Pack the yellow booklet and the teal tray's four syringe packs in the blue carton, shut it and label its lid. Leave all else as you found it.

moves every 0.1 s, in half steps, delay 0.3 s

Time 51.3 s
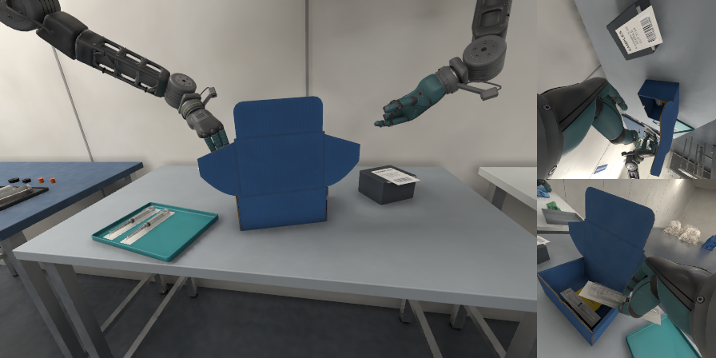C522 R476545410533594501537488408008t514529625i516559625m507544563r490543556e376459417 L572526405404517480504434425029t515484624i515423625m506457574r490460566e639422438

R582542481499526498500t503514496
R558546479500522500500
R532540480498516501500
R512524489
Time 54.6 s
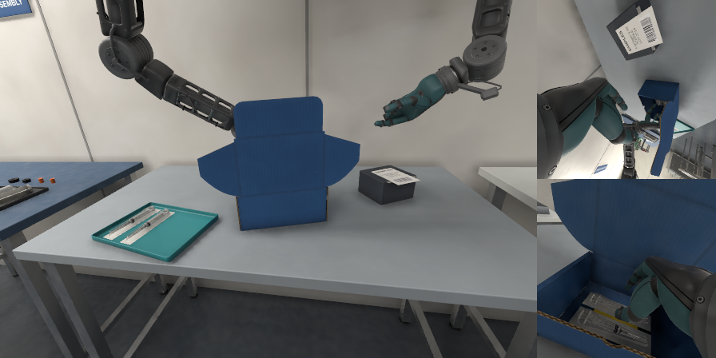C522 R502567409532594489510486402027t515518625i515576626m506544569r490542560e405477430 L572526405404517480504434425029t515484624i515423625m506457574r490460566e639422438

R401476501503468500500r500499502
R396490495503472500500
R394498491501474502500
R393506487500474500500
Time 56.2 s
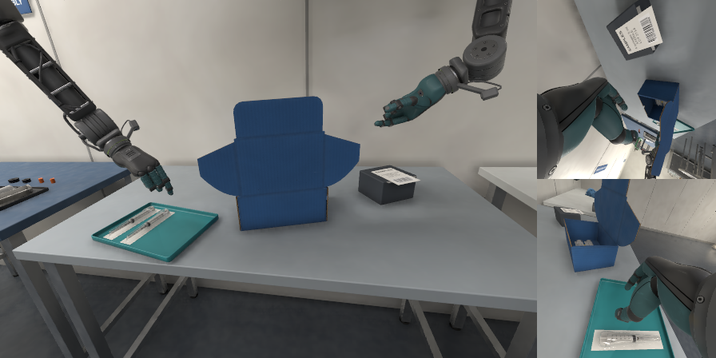C522 R421567403524595521580493441026t515518625i516575626m506544574r490540566e363441388 L572526405404517480504434425029t515484624i515423625m506457574r490460566e639422438

R488544494501482502500
R496528498501490502500
hold
R502500499500500500500
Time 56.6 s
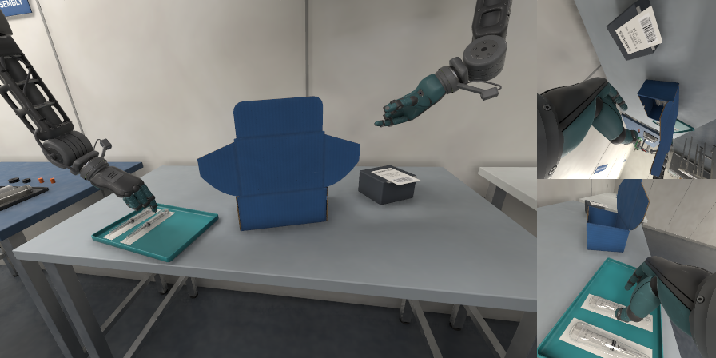C522 R412578399517595527592495461026t515518625i516575626m506544574r490540566e367448384 L572526405404517480504434425029t515484624i515423625m506457574r490460566e639422438

hold
R500502500t500506500i500495500
R500516500
R500528503t500506500i500495500
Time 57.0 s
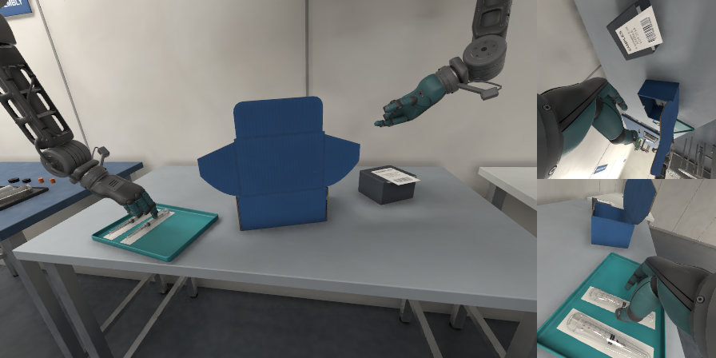C522 R411580399515595527593495463026t515518625i516575626m506544574r490540566e368449384 L572526405404517480504434425029t515484624i515423625m506457574r490460566e639422438

R501530502t500505500i500494500
R500522500t499505500i499494500e515522497
R499512498t499505500i499494500e508512494
Rt500505500i500494500e503504498
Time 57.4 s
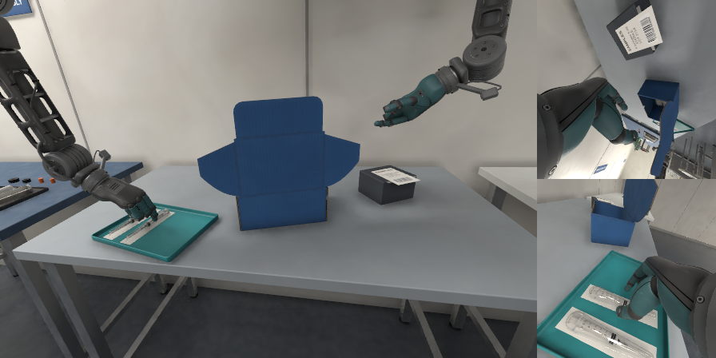C522 R411584399516595527593495463018t515524625i516570626m506544574r490540566e370453385 L572526405404517480504434425029t515484624i515423625m506457574r490460566e639422438

Rt500505500i500493500
Rt500505500i501493500
Rt500503499i500497499
R501498502t500507498i501494498m500500499r500500499
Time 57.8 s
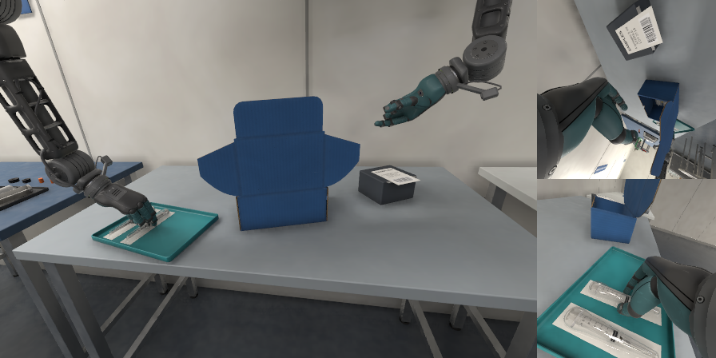C522 R411586399516595527593495463009t515530625i515563626m506544574r490540566e372455384 L572526405404517480504434425029t515484624i515423625m506457574r490460566e639422438

R501486502t501512496i502490496m500500497r500500497
R501470502500502500500t501513496i502488496
R507450503500514500500t501509497i501492497m500500497r500500497
R523434508501526502500t502506499i500496499m500500497r500500497
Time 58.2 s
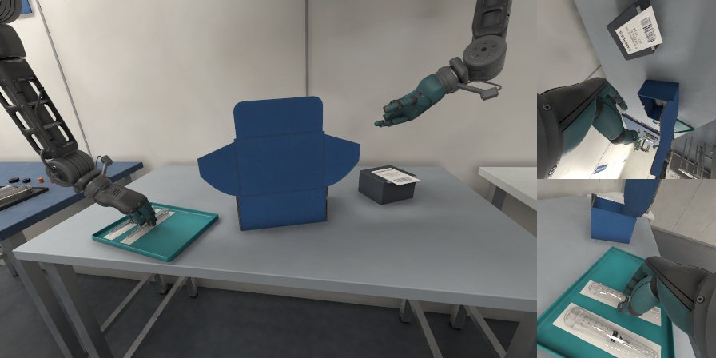C522 R411586399516595527593495463007t515530625i515561626m506544574r490540566e371454384 L572526405404517480504434425029t515484624i515423625m506457574r490460566e639422438

R548430516501532502500m500500497
R570432517501534502500t502507498m500500497r500501497
R587440520500534500500m500500497
R593446521500532500500e493492529
